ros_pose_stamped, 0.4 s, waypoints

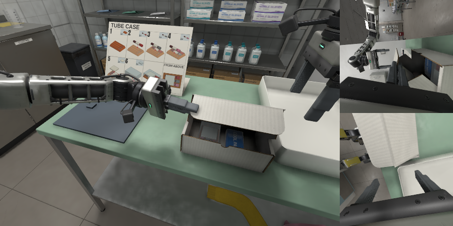R 457 -193 221, 0 0 -100, 100 -7 0, 95. L 431 35 174, -17 -98 -3, 30 -2 -95, 2. Base. Head 13 39. Camera 123 20 411, 75 18 -64, 23 -97 0
right_pose: {position: {x: 0.4567, y: -0.1930, z: 0.2211}, orientation: {x: -0.732, y: -0.681, z: 0.000, w: 0.003}}
right_gripper: {position: 0.0948}
left_pose: {position: {x: 0.4306, y: 0.0346, z: 0.1739}, orientation: {x: 0.171, y: 0.699, z: -0.693, w: 0.047}}
left_gripper: {position: 0.0020}
base: {forward: 0.0000, left: 0.0000, turn_left: 0.000}
head: {pan: 0.234, tilt: 0.689}

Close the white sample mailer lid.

right_pose: {position: {x: 0.4674, y: -0.1008, z: 0.2080}, orientation: {x: -0.734, y: -0.679, z: 0.000, w: 0.003}}
right_gripper: {position: 0.1037}
left_pose: {position: {x: 0.4390, y: 0.0344, z: 0.1498}, orientation: {x: 0.342, y: 0.649, z: -0.641, w: 0.227}}
left_gripper: {position: 0.0000}
head: {pan: 0.237, tilt: 0.689}
